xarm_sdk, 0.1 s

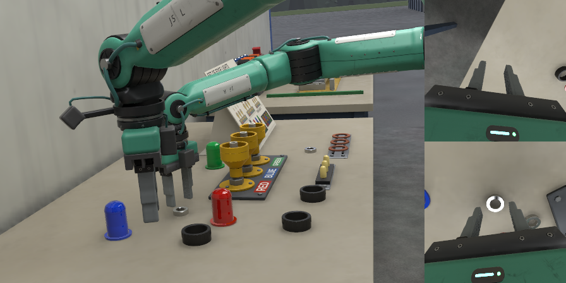R 727 -27 40, -1 1 -100, -37 -93 0, 49. L 603 406 181, 0 0 -100, 36 -93 0, 34. Base. Camera 297 1076 442, 29 -93 -23, -96 -28 -8
right.set_servo_cartesian([727.4, -26.7, 39.9, -179.8, 0.6, -21.5])
right.set_gripper_position(382)
left.set_servo_cartesian([603.1, 406.3, 181.1, -179.7, 0.0, 21.0])
left.set_gripper_position(264)
base.move(0.0, 0.0, 0.0)

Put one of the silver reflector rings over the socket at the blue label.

right.set_servo_cartesian([728.1, -28.0, 24.0, -179.8, 0.5, -21.5])
left.set_servo_cartesian([603.2, 406.2, 181.1, -179.7, 0.0, 21.0])
